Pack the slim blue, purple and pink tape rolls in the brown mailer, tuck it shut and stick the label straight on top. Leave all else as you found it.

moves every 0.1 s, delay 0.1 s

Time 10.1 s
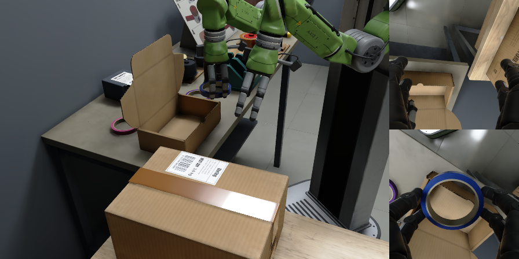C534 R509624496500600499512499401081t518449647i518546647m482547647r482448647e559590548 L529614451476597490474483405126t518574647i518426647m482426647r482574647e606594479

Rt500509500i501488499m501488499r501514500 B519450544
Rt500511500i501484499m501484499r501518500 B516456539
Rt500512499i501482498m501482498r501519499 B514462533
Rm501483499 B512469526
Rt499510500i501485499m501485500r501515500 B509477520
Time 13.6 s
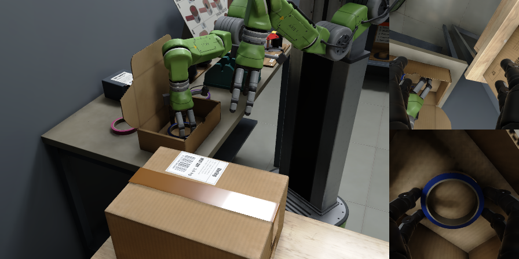C534 R483659493500600500530500404087t519446647i518549647m482550647r482445647e528602556 L524614457478597486491483402126t518574647i518426647m482426647r482574647e593594501

Ri500509500r500494500
Rt500499500r500499500
Ri500501500r500502500
hold
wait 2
R501486501m500501500
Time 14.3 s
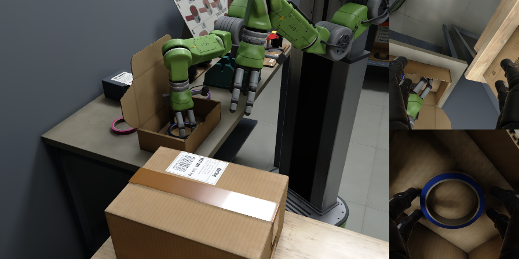C534 R483659493500600500530500404102t519441647i518559647m482558647r482441647e528602556 L524614457478597486491483402126t518574647i518426647m482426647r482574647e593594501

R501471501t500499500i500501500m500502500r500499500
R500455501
R502446501t500498500i500502500m500502500
R510444502r500499500
R521451504i500502500m500502500r500499500
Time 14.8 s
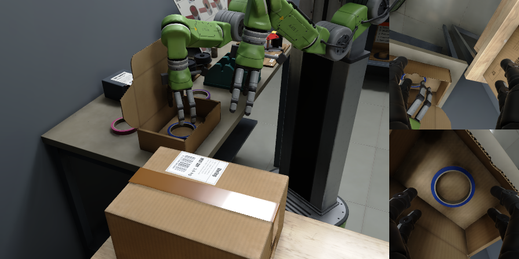C534 R484640493499600500530500404104t519440647i518560647m482560647r482440647e527597555 L524614457479597486491484402126t518574647i518426647m482426647r482574647e593594501

R537470506m500501500
R551488509501499499500t500499500i500502500m500502500r500498500
R558498513501498499500m500501500
R556499519t500498500i500502500m500502500r500498500
R541501533501498499500
